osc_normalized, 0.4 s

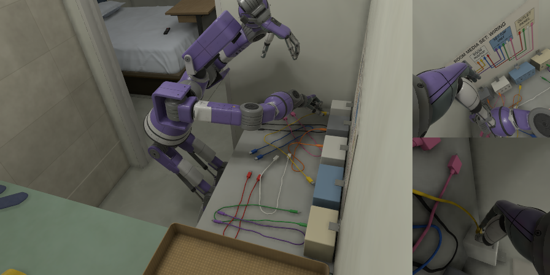R 632 216 56, 78 4 -63, -8 100 -3, 3, tips 15 34 124, 16 59 125, 7 45 63, -10 43 56. L 482 -55 482, 0 0 -100, -100 0 0, 96, tips 15 12 123, 21 -106 124, 4 -106 125, -13 -107 122. Base. Camera 724 -1151 1015, -38 69 -62, 91 38 -15

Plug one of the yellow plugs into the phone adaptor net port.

[0.038, -0.003, 0.005, -0.014, 0.001, 0.014, 1.00, 0.000, 0.000, 0.000, 0.000, 0.000, 0.000, 0.000, 0.000, 0.000, 0.000, 0.000, 0.000, 0.000, 0.000, 0.000, 0.000, 0.000, 0.000, -1.00, 0.000, 0.000, 0.000, 0.000, 0.000, 0.000, 0.000, 0.000, 0.000, 0.000, 0.000, 0.000, 0.000, 0.000, 0.000]
